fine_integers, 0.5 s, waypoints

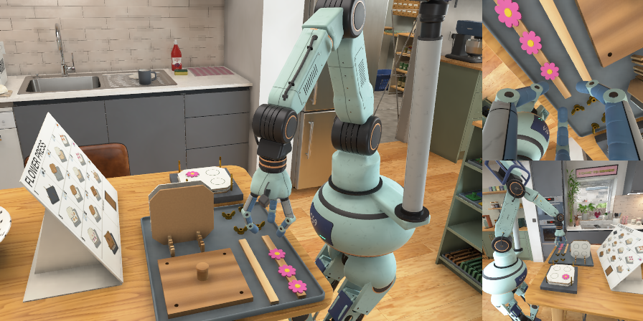R 346 249 1025, 0 -1 -100, 49 -87 1, 50, tips 0 -33 147, 29 16 147, -28 17 147. Base. Camera 654 996 1545, -28 -87 -40, -96 29 2
34630,24852,102500,30297,7959,-84,4987,0,-3296,14668,2874,1630,14687,-2831,1657,14662,0,0,0

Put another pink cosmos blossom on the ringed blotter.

33701,28355,100832,30325,8014,-144,4974,0,-3303,14666,2923,1639,14680,-2772,1593,14654,-52,-26,4
